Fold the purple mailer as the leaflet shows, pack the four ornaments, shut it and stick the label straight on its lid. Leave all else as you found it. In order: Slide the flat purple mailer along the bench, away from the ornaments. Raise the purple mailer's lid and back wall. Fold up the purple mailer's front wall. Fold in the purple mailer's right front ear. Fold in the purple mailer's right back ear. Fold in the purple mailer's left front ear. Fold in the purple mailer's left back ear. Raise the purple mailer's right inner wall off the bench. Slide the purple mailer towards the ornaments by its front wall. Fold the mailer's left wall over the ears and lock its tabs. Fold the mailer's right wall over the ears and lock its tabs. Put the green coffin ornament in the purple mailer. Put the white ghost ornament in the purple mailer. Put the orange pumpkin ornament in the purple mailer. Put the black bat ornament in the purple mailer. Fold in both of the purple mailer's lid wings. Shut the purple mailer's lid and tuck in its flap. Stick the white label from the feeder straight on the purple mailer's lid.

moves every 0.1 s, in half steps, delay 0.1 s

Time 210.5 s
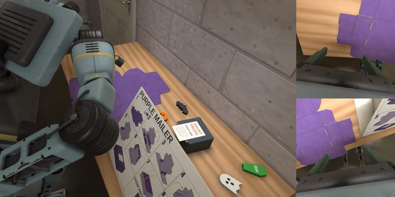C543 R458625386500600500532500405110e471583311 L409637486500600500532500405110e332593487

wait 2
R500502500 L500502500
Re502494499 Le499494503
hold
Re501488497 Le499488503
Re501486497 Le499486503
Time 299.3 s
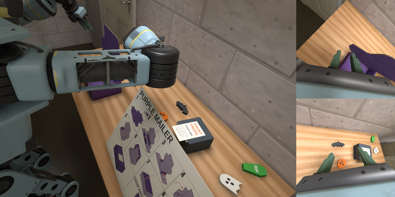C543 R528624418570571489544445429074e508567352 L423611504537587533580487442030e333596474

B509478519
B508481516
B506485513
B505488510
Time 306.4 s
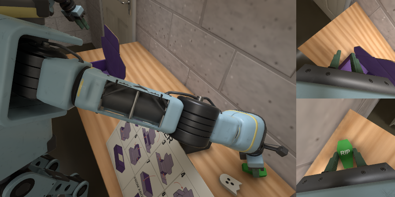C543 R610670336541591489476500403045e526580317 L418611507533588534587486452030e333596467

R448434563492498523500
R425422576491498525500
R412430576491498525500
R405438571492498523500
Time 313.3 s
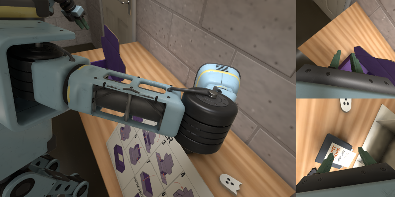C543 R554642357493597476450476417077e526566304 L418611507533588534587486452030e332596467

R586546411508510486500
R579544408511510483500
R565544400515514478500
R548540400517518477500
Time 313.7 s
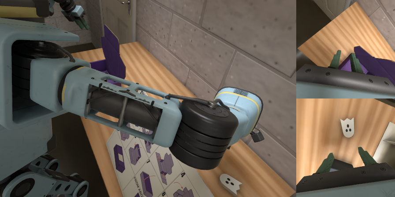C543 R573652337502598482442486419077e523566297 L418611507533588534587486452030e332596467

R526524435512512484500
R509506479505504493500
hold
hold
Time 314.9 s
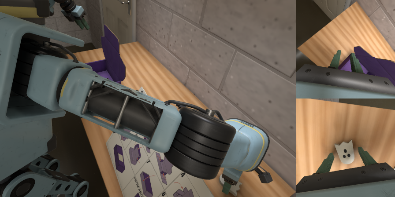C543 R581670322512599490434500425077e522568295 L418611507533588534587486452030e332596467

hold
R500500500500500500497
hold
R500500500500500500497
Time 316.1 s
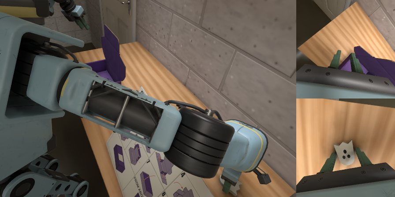C543 R581670322512599490434500425062e522569296 L418611507533588534587486452030e332596467

hold
R500500500500500500497
hold
R500500500500500500497
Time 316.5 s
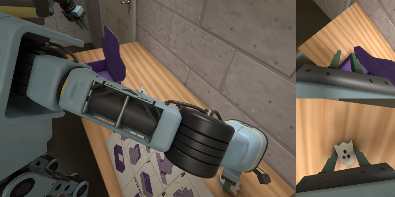C543 R581670322512599490434500425056e522569296 L418611507533588534587486452030e332596467

hold
R500500500500500500497
hold
R500500500500500500497
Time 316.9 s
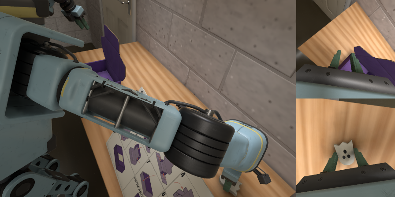C543 R581670322512599490434500425050e522569296 L418611507533588534587486452030e332596467

hold
R500500500500500500497
hold
R500500500500500500497
R500500500500500500497
R500500500500500500497
R500500500500500500497
R500500500500500500497
R500492504498496501497
R498456526495472507497
R491416551491448517497
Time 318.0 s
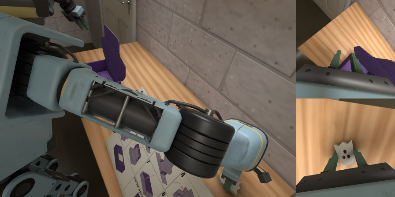C543 R580669323511599489437498422048e522568296 L418611507533588534587486452030e332596467

R475400566489436522500
R455408575491434521500
R436422579493438520500
R423434579496444521500
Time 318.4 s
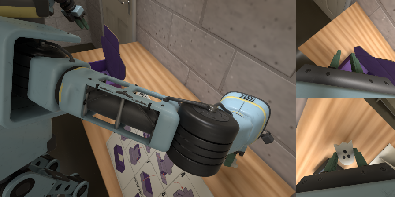C543 R574649338503599486481487403048e522565295 L418611507533588534587486452030e332596467

R414444580496448521500
R407454579496452518500
R401462580498456517500e513494527
R397470578500460516500e513498536
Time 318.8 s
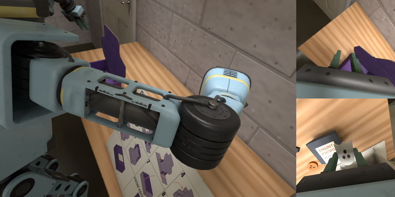C543 R555637355495598483520484403048e523564297 L418611507533588534587486452030e332596467

R385468585501458518500e514500542
R386472579500462516500
R390486575500466516500
R390486575501468513500
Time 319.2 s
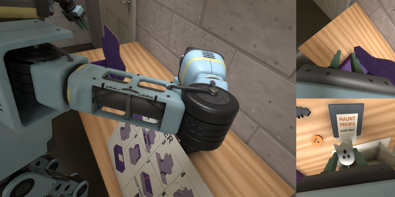C543 R531631372489597480549488413048e526564306 L417611507533588534587486452030e333596467

R389488573502470512500
R389490573502470512500e510508579
R392492574504472511500e506506588
R393492575504472511500e499510592
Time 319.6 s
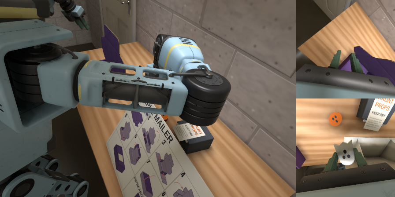C543 R507629388485597479568494427048e529567322 L418611507533588534587486452030e333596468

R393496575506472510500e491514599
R391498576508474510497e484514603
R393504575507476508497e478516604
R397504578508476507497e469516604
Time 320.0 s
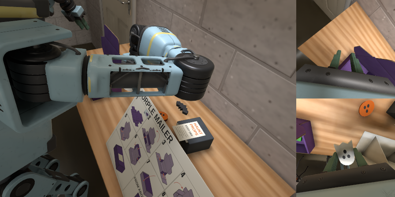C543 R484628404483596479582502443048e527569344 L418611507533588534587486452030e333596467

R398510580509476504497e460516605
R399514581513480502497e450516603
R401520585513482499497
R406528586516484496497
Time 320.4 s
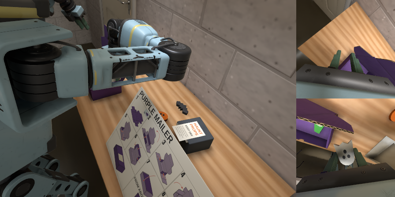C543 R461631422484597484590508457048e518573367 L418611507533588534587486452030e333596467

R412540588518490492497
R420550590521494488497
R430560592524498485497
R441568595525500484497
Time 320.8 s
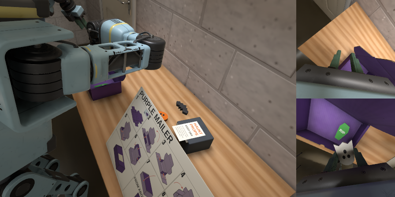C543 R442640442492600496594506466048e502577387 L418611507533588534587486452030e333596467

R451574598524502485497
R463578598520502487497
R484576594517500489497
R502576586511500491500
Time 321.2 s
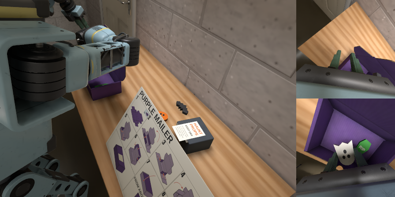C543 R432656462502599510594501466048e483584399 L418611507533588534587486452030e333596467

R510566559
R507548526503502498518
R507528505
hold
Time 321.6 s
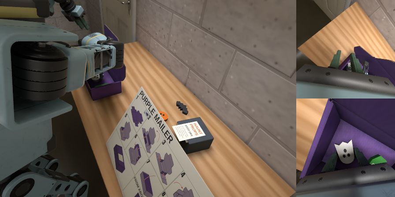C543 R432669473505599514594500466062e468590403 L418611507533588534587486452030e333596467

hold
hold
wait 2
R500500500
R506486494501500497500
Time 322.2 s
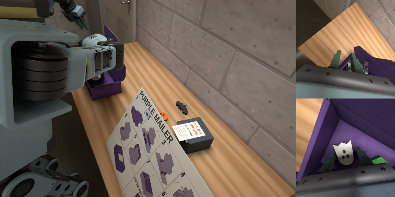C543 R433669472505599515594500465066e468590402 L418611507533588534587486452030e332596467

R521442477500500488500
R537404456502500478500
R547394437501502472500
R552408421500504470500
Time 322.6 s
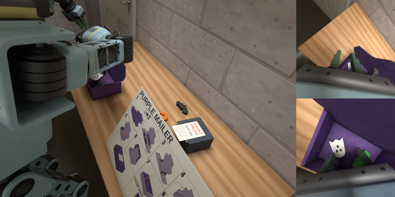C543 R438655466516597516593490465066e477583402 L418611507533588534587486452030e332596467

R554432404500504468500
R555458389499502466524
R553488381499502469500
R555510380499502473500
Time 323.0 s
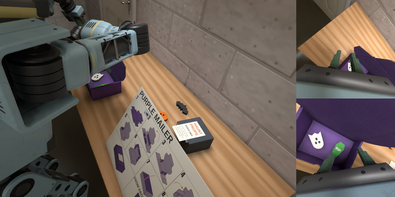C543 R450642444539591516588469463080e490571398 L418611507533588534587486452030e332596467

R565522386497502479500
R578522397497502486500
R594522414495502498500
R607518434493502508500
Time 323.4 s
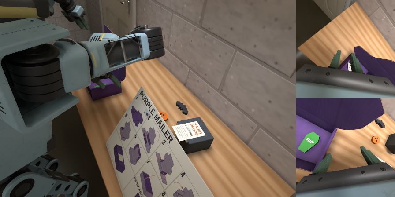C543 R465646421550585515583458463090e502571389 L417611507533588534587485452030e332596467

R618514457492502518500
R621510474490500526500
R623508487490500531500
R621508492492500534500
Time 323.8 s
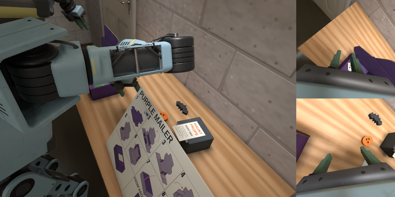C543 R490649412536593509588469465090e521566365 L418611507533588534587486452030e332596467

R619512489491500537500
R612522475490500535500
R595538452492498534500
R570544441495498528500
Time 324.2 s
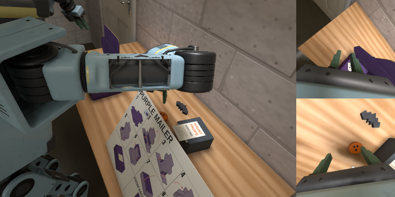C543 R515653408510599502594492466090e528564342 L418611507533588534587486452030e332596467

R536526462497500515500
R509506488
hold
hold
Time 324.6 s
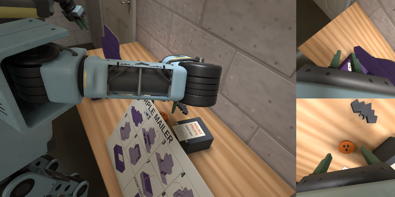C543 R522658401499600501594501466090e529566334 L418611507533588534587486452030e332596467

hold
R503536496499522498500
R502566495500540500500
R500564496500528500500
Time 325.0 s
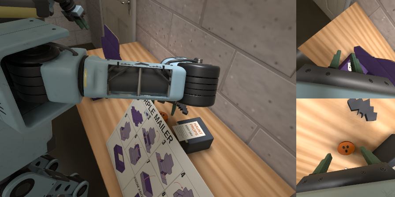C543 R522663401500600500590500456090e529567334 L418611507533588534587486452030e333596467

R502542499502510499497
R500522500502502499497
R499506498500500500497
hold
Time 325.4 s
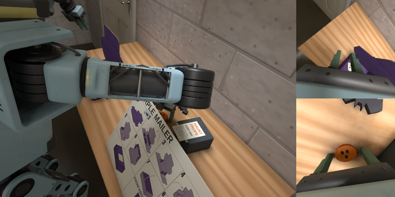C543 R522671400500600500586500448084e528572337 L418611507533588534587486452030e333596467

R501500502500500500497
hold
R500500500500500500497
hold
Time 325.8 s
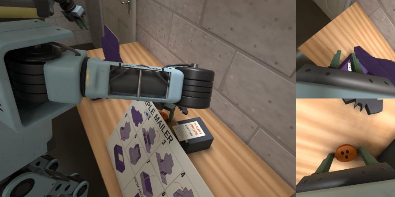C543 R523671401500600500586500448078e528572337 L418611507533588534587486452030e332596467

R500500500500500500497
R500500500
R500500500500500500497
hold
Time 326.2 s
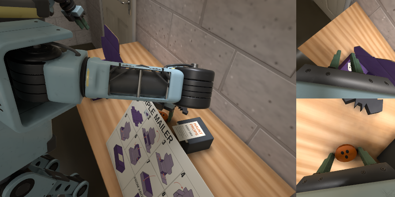C543 R523671401500600500586500448072e528572337 L418611507533588534587486452030e332596467

R500500500500500500497
hold
R500500500500500500497
hold
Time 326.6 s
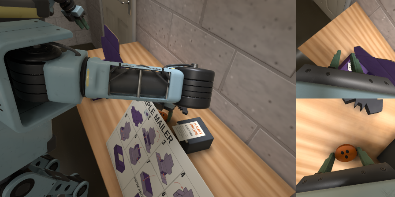C543 R523671401500600500586500448066e528572337 L418611507533588534587486452030e332596467

R500500500500500500497
hold
R500500500500500500497
hold
R500500500500500500497
R500500500500500500497
R500500500500500500497
R500500500500500500497
R500500500500500500497
R497494506500500500497
R484466537503500494497e499482523
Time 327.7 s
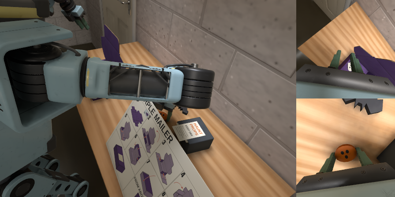C543 R523671401500600500586500448064e528572337 L418611507533588534587486452030e332596467

R463436566507500487497e497470540
R437426567508502486497e497470543
R416434547507502487497
R400452517507502487500
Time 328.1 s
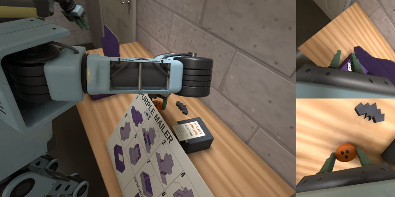C543 R515660412507600505585496448064e528567344 L418611507533588534587486452030e333596467

R389464498508502489500
R382478494505502493500
R383484508503502494500
R386492534
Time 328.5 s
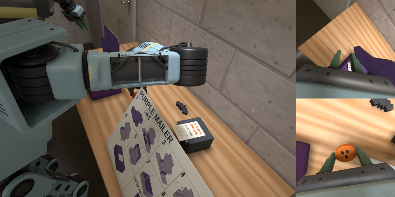C543 R491651413516598509584492446064e526566352 L418611507533588534587486452030e333596468

R391496556e449510606
R401498573499502503500e439508605
R410500585
R418502591498502505497
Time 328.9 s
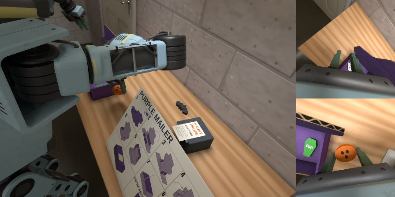C543 R468650424517598509583491445064e515568374 L418611507533588534587486452030e333596468

R423504596498502505497
R425506599499502507497
R427512600498502508497
R434520599496502509497
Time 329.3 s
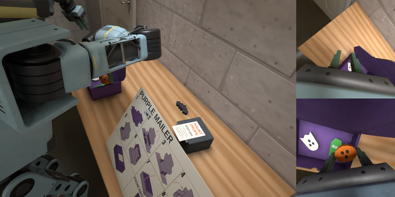C543 R450651445514599507583493444064e498573392 L418611507533588534587486452030e333596467

R438528594495502512497
R450534578495504512497
R464542563495504512497
R476546552495504512497
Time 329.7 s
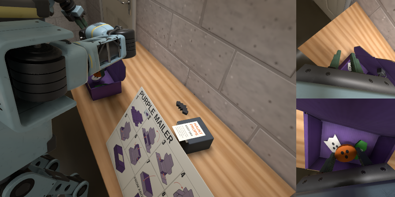C543 R437656465506600503581497442064e476579403 L417611507533588534587486452030e333596467

R488542532498502508497
R499536510501500502518
R504522500
R504508500
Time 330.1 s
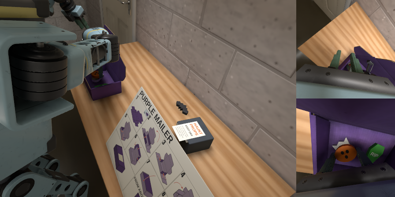C543 R433665472500600500580500441068e463586405 L417611507533588534587486452030e333596467

hold
hold
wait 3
R503500501
hold
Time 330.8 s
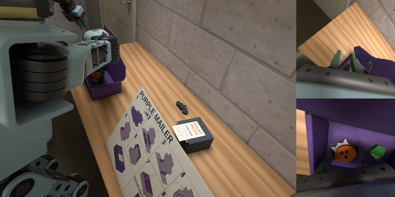C543 R433666472501600500581500441082e463586405 L418611507533588534587486452030e332596467

hold
hold
R504480475499508498500
R512458448499516494500
